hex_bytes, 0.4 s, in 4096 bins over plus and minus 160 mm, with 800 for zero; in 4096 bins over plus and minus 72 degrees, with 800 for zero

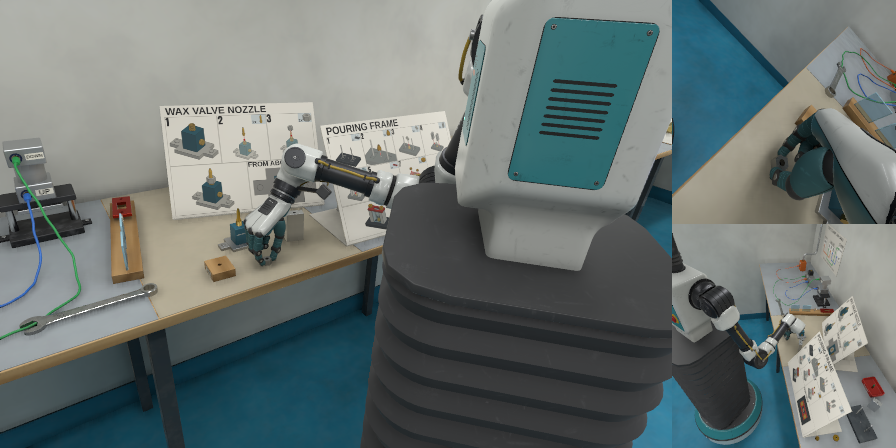R -126 546 846, 0 100 0, -69 0 -72, 5, tips 15 33 124, 16 63 125, 7 43 72, -10 40 64, -21 39 59. Base. Camera 1382, 2 47 88, 100 -5 0

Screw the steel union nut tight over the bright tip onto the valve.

7D47F972F7FE8027E4FFF80081B7F88017E57F88018027DE8018007DB8078027DB800800800
